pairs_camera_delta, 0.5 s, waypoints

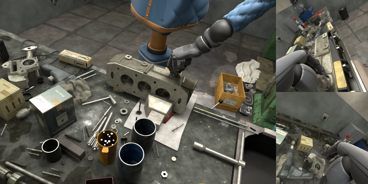R -261 -354 763, -9 73 68, -87 28 -41, 96, tips 17 -13 122, 29 106 124, 6 107 125, -18 107 121. L 158 -86 804, -9 74 67, 99 14 -3, 4, tips 24 -37 122, 25 -61 125, 6 -55 124, -14 -43 56. Camera 647, 9 -73 -68

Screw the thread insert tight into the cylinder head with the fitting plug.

R: position x=+0 y=+0 z=+0 | L: position x=-1 y=-1 z=+1 rotation rx=-2.4 ry=+25.0 rz=+22.9 grip=-4 thumb thumb_x=-7 thumb_y=-30 thumb_z=-16 index index_x=-2 index_y=+21 index_z=-9 middle middle_x=+0 middle_y=+14 middle_z=-9 ring ring_x=+0 ring_y=+0 ring_z=+0
